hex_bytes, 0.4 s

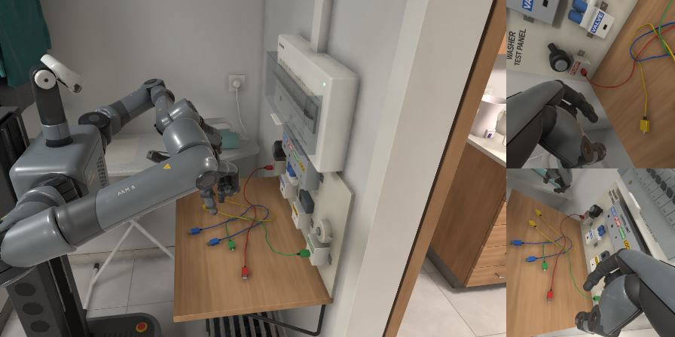R -61 490 685, 10 99 -6, 44 1 90, 18, tips 17 22 123, 26 70 125, 6 44 75, -13 40 67. L -145 613 1164, -24 87 43, -95 -13 -27, 17, tips 17 -23 124, 26 -70 125, 6 -43 75, -13 -40 67. Base. Camera 815, 2 50 87, 100 -3 0

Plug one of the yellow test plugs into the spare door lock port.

8317887A983E84F81ECF3800800800800800800800800800800800800A0E7D18E46BA6ED4AED16800800800800800800800800800800800800800800800
